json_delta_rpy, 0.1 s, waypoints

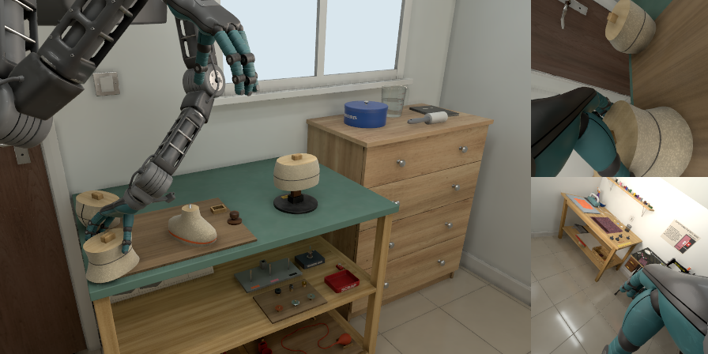R 455 -232 553, 2 7 -100, 97 -25 0, 96, tips 15 -12 123, 21 106 124, 4 106 125, -13 107 122. L 11 -121 79, -5 -49 -87, 100 -10 0, 96, tips 14 11 123, 20 -109 123, 4 -104 125, -13 -105 121. Base. Camera 785 -781 649, -39 84 -38, 91 42 -1

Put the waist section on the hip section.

{"right": {"position": {"x": 0.0, "y": -0.4, "z": -0.5}}, "left": {"position": {"x": 2.1, "y": -0.3, "z": -2.8}, "rotation": {"roll": 0.3, "pitch": -0.5, "yaw": -0.4}, "grip": 0.53, "thumb": {"thumb_x": 2.1, "thumb_y": -36.9, "thumb_z": 2.1}, "index": {"index_x": 0.0, "index_y": 25.6, "index_z": 5.2}, "middle": {"middle_x": 0.0, "middle_y": 7.7, "middle_z": 0.6}, "ring": {"ring_x": -0.1, "ring_y": 0.3, "ring_z": 0.1}}, "base": {"forward": -0.1, "left": -0.3, "turn_left": 0.0}}
